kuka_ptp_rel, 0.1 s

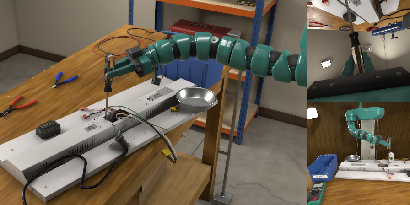R joints -43 29 -3 3 64 -16 -71, 562 583 225, -4 97 -25, -100 -5 -5, 25. Torso joints 702. Camera -632 850 808, 82 -29 -49, -31 -95 3

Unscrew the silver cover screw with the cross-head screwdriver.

PTP_REL {A1 0.38, A2 -0.26, A3 -0.19, A4 0.47, A5 -0.95, A6 -0.17, A7 1.28}
GRIP(0.4)
